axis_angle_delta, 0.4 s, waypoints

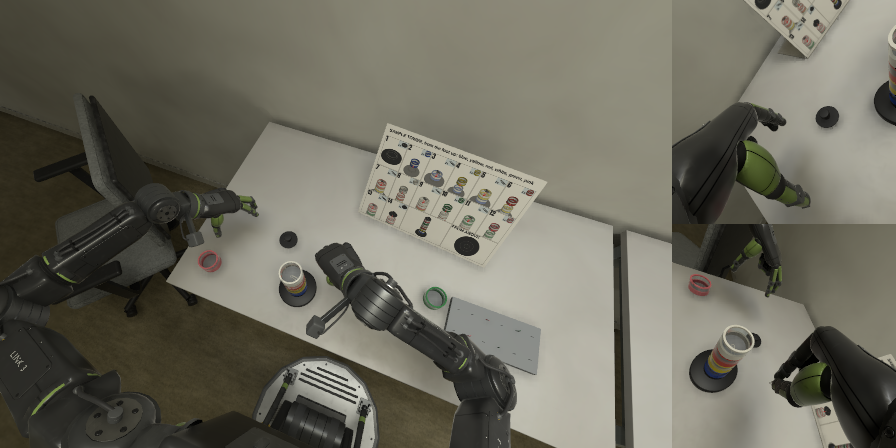R 402 76 221, 9 11 -99, 62 78 14, 0, tips 15 39 124, 17 49 125, 7 45 62, -10 42 56, -22 42 51. L 461 365 157, 0 0 -100, -85 52 0, 94, tips 15 8 124, 24 -101 126, 7 -101 125, -10 -41 66, -21 -39 59. Base. Camera 224 -10 877, 41 15 -90, 35 -94 0

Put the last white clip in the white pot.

right position: -0.5 10.2 0.6; rotation: 0.16 -0.09 0.98 9.2; thumb: 0.1 1.2 -0.3; index: 0.2 -1.0 -0.4; middle: 0.0 -0.1 0.1; ring: 0.0 -0.1 0.1; little: 0.1 -0.1 0.1
left position: 0.0 0.0 0.0; gripper: 9.4; thumb: 0.0 0.0 0.1; index: 0.0 0.1 0.0; middle: 0.0 0.0 0.0; ring: 0.0 0.0 0.0; little: 0.0 0.0 0.0
base: 0.0 0.0 0.0
